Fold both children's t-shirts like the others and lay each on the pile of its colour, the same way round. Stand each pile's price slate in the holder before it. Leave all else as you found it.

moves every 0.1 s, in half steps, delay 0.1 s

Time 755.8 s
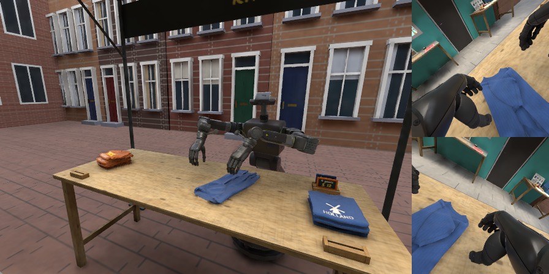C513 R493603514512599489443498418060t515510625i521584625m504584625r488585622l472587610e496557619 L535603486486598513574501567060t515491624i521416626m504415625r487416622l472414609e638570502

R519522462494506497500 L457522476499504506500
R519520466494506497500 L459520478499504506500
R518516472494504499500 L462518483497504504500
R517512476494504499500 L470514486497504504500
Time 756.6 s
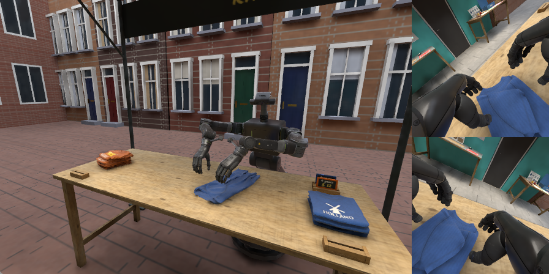C513 R498609504514598484439495421060t515510625i521584625m504584625r488585622l472587610e499560611 L524609480483598513576505564060t515491624i521416626m504415625r487416622l472414609e628575505

hold
hold
hold
R499498504 L500496502
hold
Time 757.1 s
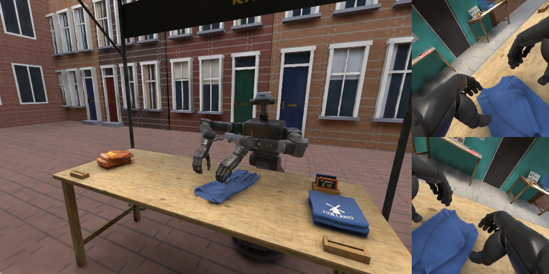C513 R498609504514598484439495421060t515510625i521584625m504584625r488585622l472587610e499560611 L524609480483598513576505564060t515491624i521416626m504415625r487416622l472414609e628575505

hold
L502498502
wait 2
R501504494500500498500 L497506495502500498500
R498512486t500499500 L491512489
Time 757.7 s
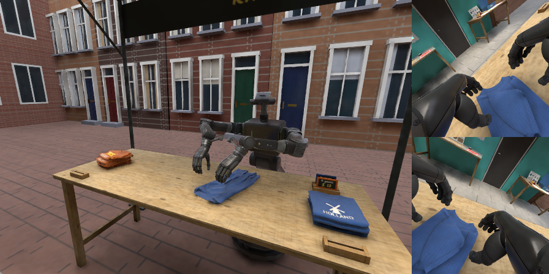C513 R498610504514598484439496421060t515510625i521584625m504584625r488585622l472587610e499561611 L523610480483598513576504564060t515491624i521416626m504415625r487416622l472414609e627575506

R495520477503500496500 L488520482504500499500
R493524475503498494500i500501500m500501500r500501500 L487522480504500499500
R495524475503498494500 L487526480504500499500
R495526477503500494500t500499500l500501500 L484526482504500499500
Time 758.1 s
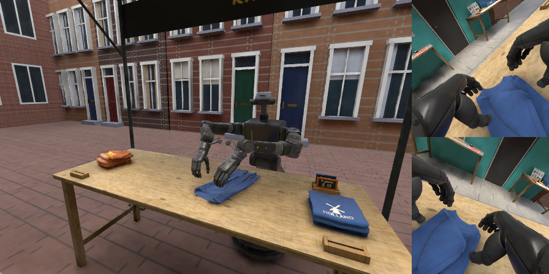C513 R497615499518597486439500421061t515509625i521585625m504585625r488586622l472587610e502565605 L520615475485597517577501564060t515491624i521416626m504415625r487416622l472414609e621577508

R497526479503500494500m500501500 L486528482504500499500
R497530481503500494500t500499500i500501500m500501500r500501500 L490530484506500499500
R496530485501500494500 L494532487506500499500
R497530490501500494500l500501500 L495530491504500499500
